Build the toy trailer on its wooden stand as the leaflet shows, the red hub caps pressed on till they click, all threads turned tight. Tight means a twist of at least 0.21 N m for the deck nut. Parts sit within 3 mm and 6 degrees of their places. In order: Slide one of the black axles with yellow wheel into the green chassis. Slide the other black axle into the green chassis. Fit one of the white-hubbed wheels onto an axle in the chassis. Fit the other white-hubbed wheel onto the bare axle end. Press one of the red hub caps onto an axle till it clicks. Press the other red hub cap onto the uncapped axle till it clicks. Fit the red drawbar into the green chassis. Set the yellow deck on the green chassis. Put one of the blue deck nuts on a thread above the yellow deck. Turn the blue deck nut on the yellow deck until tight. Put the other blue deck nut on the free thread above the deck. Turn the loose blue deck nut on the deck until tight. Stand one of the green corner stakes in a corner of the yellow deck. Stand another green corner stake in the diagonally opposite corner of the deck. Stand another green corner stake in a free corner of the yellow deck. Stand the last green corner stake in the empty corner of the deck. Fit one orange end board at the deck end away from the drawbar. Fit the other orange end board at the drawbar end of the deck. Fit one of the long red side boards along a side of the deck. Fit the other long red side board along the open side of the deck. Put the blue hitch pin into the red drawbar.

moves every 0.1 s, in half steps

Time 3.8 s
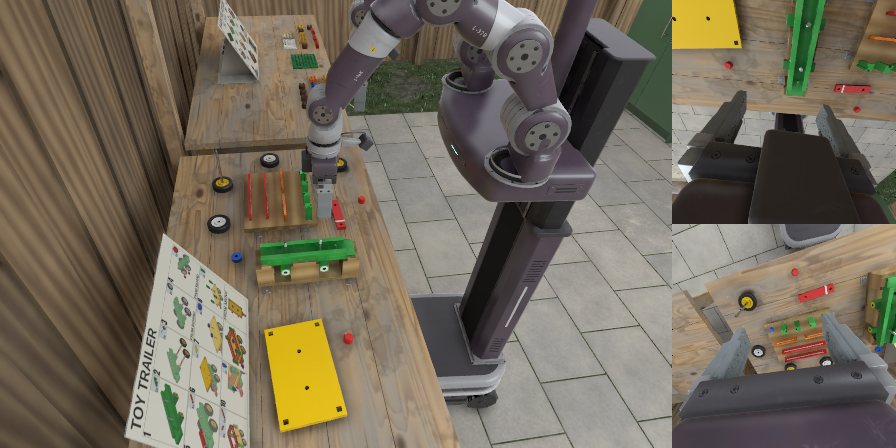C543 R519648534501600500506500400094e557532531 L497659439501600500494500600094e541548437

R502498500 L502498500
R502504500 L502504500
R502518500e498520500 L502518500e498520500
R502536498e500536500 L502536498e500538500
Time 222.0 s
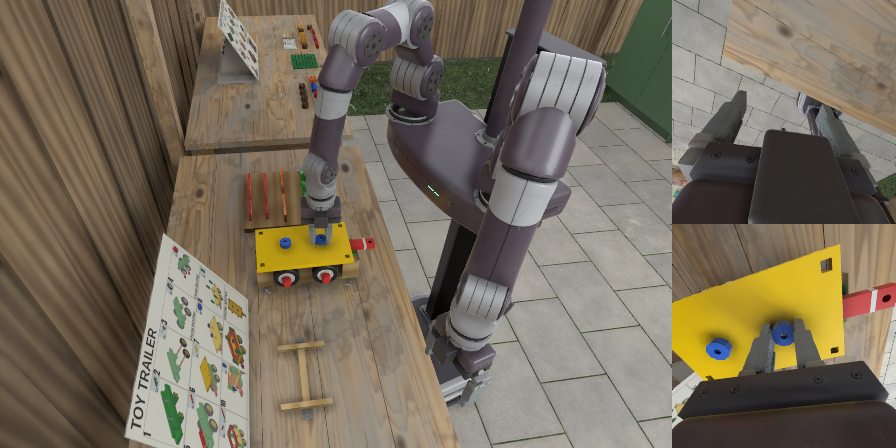C543 R495702450501600501600499506028e511579467 L554680347501600500458500591094e567559374

R500500500497620501500
R500500500497622501500
R500500500497622501500
R500500500497620501500
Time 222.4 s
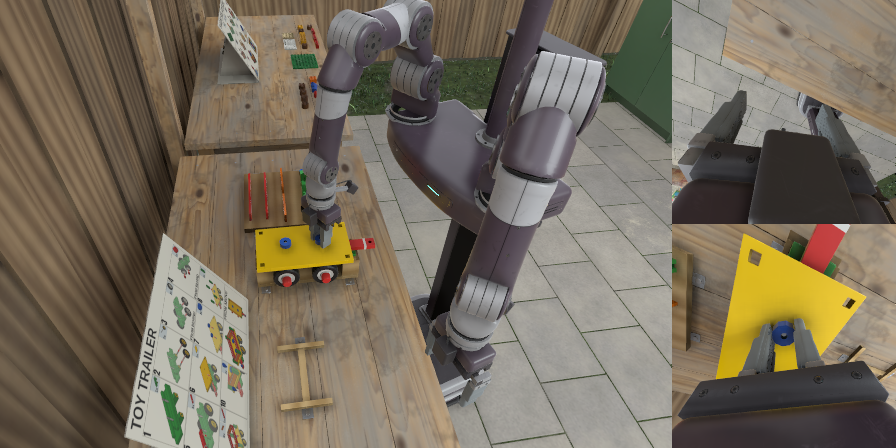C543 R495702450501600500569500427028e511579466 L555680347501600500458500591094e567559374

R500500500497620501500
R500500500497620501500
R499500502497620501500
R499500502497622501500
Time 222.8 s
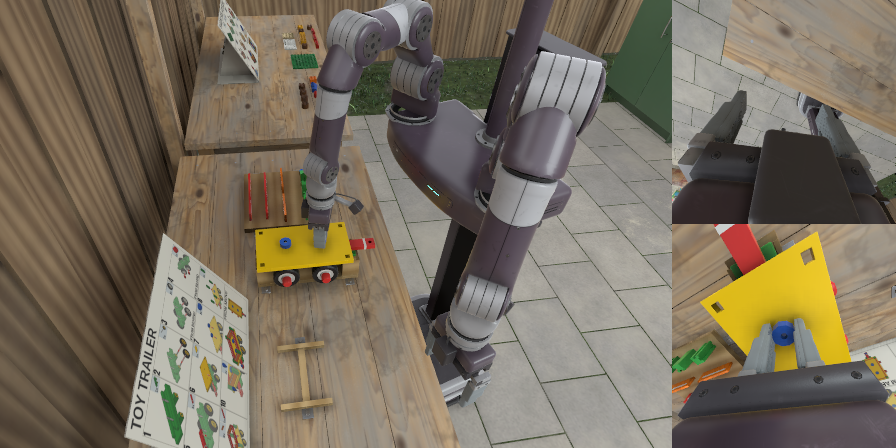C543 R495702450500600500479500402028e511579466 L554680347501600501458500591094e567559374

R499500502497622501500
R499500502497620501500
R499500502497620501500e504504505 Le498500499
R499500502497620501500
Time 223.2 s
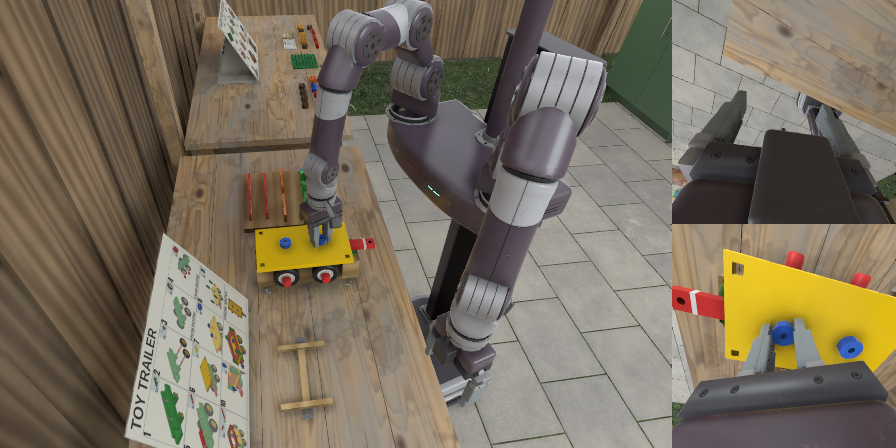C543 R495702450500600500411500453028e511579466 L555680347501600501458500591094e567559374

R499500502497620501500
R499500502499622502500
R499500502499614502500
R501500503499572502500
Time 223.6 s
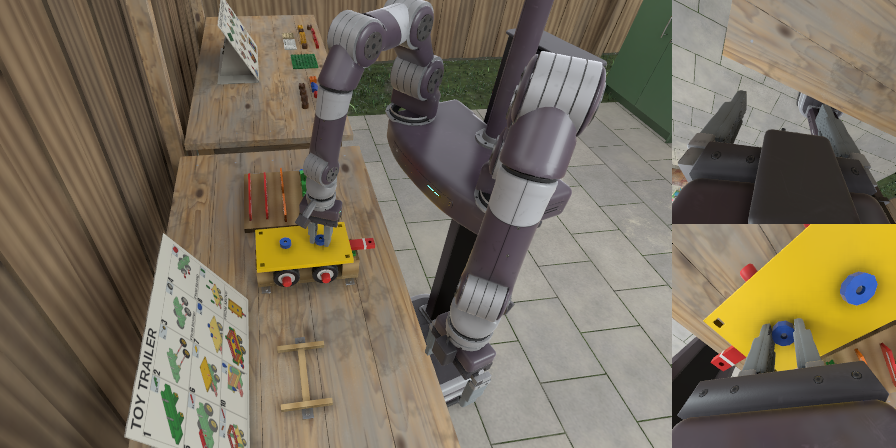C543 R495702450500600501407500536028e511579466 L555680347501600501458500591094e567559374

R501500503499528502500
hold
hold
R501500503499500502514
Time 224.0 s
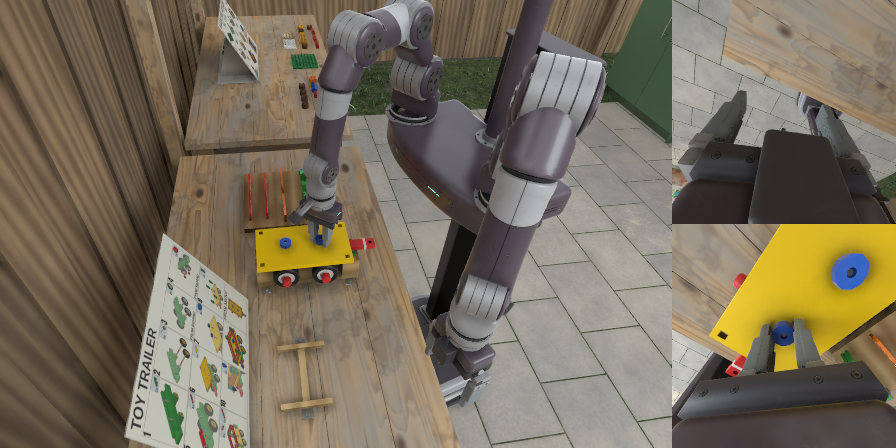C543 R495702450500600501412500548028e511579466 L554680347501600501458500591094e567559374

hold
hold
hold
R500498500500474500500
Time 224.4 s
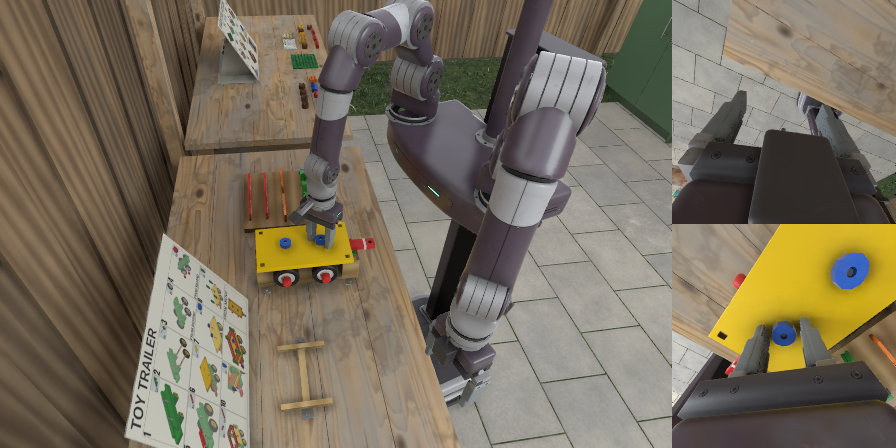C543 R495702450499600500412499548042e511579466 L554680347501600501458500591094e567559374

R500498500500430500500
R500498500500396500500
R501498503499384502500
R501498503499384502500
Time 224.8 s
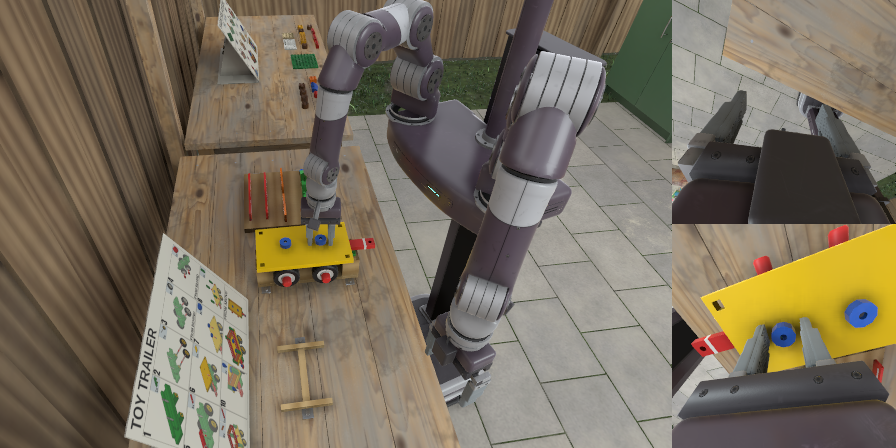C543 R495702449499600500401499486042e511579466 L554680347501600501458500591094e567559374

R501498503500384500500
R501498503500384500500
R501498503500384500500
R501498503502384501500
